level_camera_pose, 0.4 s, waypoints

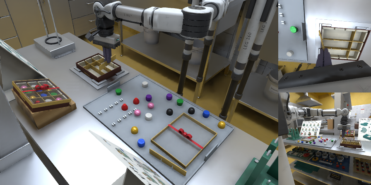R -136 508 849, -1 100 -4, -89 1 46, 1. Camera 604, 0 63 77, 100 -1 0
R466627462499600496411501546001

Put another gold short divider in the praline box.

R454628472496600496427500568000
